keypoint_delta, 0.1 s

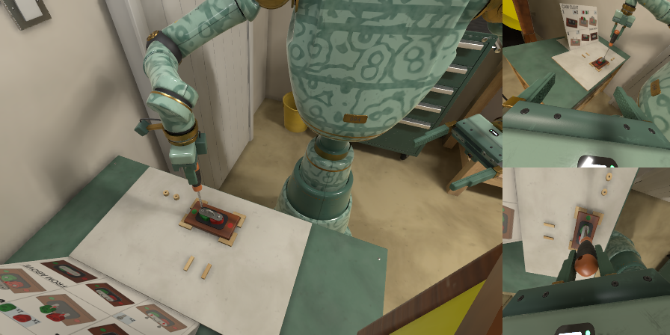R -145 478 405, 0 100 1, -8 -1 100, 33. L 388 403 368, -90 39 -20, -24 -5 97, 110. Base. Camera 709, -1 75 66, 100 1 0

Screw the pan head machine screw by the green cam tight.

R499500501521499517480499483 L500500500
